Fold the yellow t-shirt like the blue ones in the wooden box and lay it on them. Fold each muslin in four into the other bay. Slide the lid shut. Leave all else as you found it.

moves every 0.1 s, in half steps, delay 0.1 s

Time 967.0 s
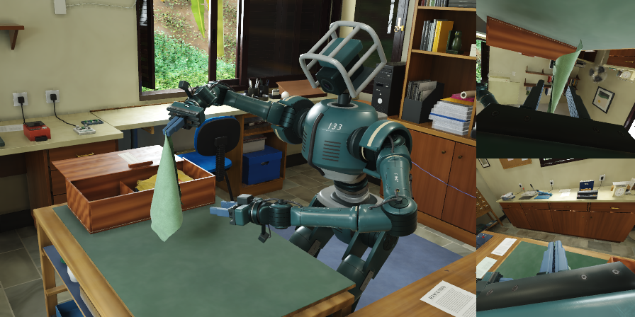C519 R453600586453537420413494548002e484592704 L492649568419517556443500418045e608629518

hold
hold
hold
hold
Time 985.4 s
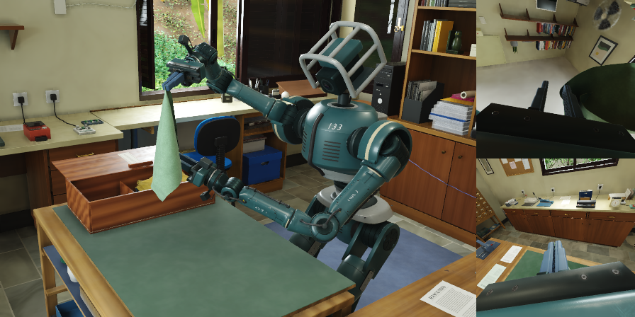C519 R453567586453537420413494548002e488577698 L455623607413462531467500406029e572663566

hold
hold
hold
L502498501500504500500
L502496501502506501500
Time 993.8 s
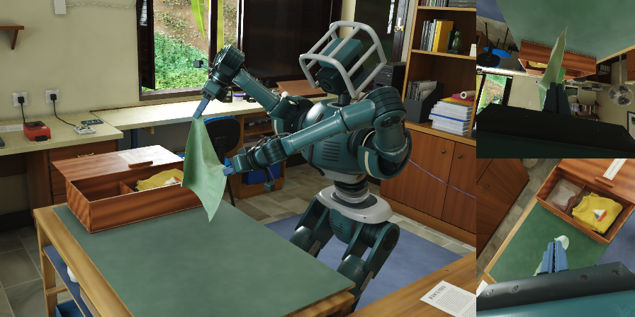C519 R473594613452587503516506599002e496563685 L499628583440553560426492433002e596563535

R516520508488522487500e498502508 L520502492486496493500e512468524
R514522507488524487500 L520504492486496493500e513472522
R514524507488522487500 L521504493484496492500e512472526
R516524508488522487500 L521502493485498490500e511470528
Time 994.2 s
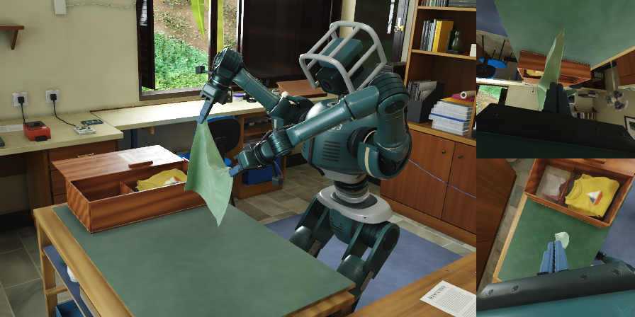C519 R477599615460592503533511594002e496562687 L503628582442563551428488432002e599556541

R516522508486522488500 L520500492485496490500e513476522
R515522505486522488500 L521500493484496492500e515480519
R515522505486520488500 L521502493484498492500e515480519
R518524505486520488500 L522502491482498491500e512480520
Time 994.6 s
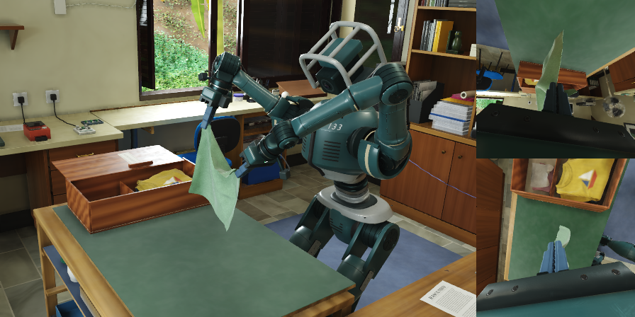C519 R481604617469595499551517584002e494565691 L509629580445573541428485432002e603550547

R518524505483520489500 L521502493480498490500e512480522
R518524505483520489500 L521500493480498490500e511480523
R518522505482520491500 L521500493480498490500e509480527
R517524502482520491500e490522524 L521500493479496492500e510478530
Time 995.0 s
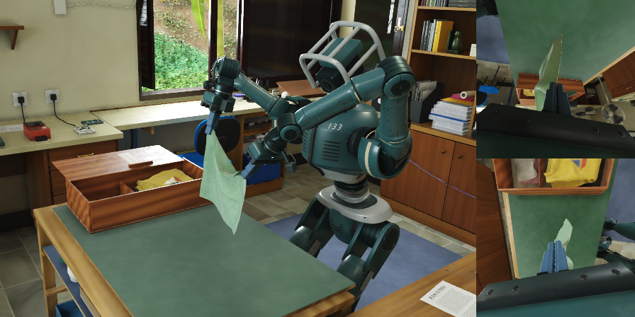C519 R484610618476597491564523573002e492568697 L513629578450582528428480433002e605546552

R518524500482518491500e490526524 L523502494479496492500e508480533
R518524500481518493500 L523502494478498491500e507480535
R518522500481518493500 L521500493479498492500e503482533
R517520502483516494500 L516498495481498493500e502482532
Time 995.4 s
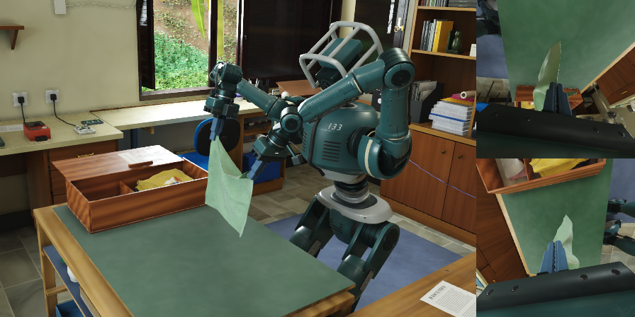C519 R488614618478596482574528561002e491572700 L518629577454588515428474435002e606542557

R513516502487512495500 L513500496486498493500e502488528
R509512500492508498500 L510502498489500495500e501492521
R505506498496504498500
L503500499
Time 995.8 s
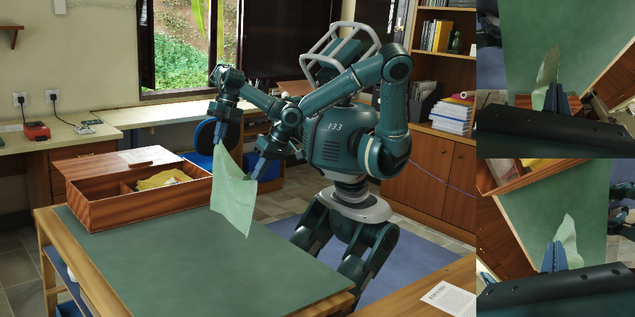C519 R490617618479595476579531553002e491575705 L520629576458591506428471437002e607539563

hold
hold
hold
hold
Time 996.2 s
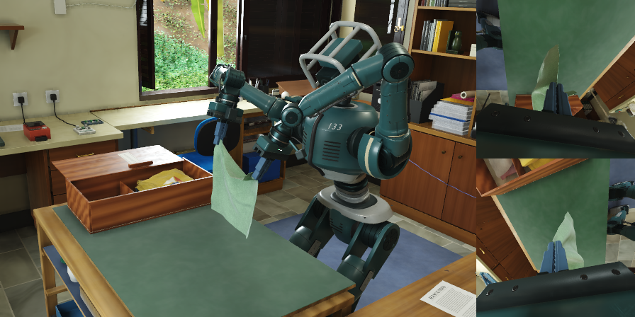C519 R490617618480595476579531553002e491575705 L521629576458591506428471437002e607539563

hold
hold
hold
hold
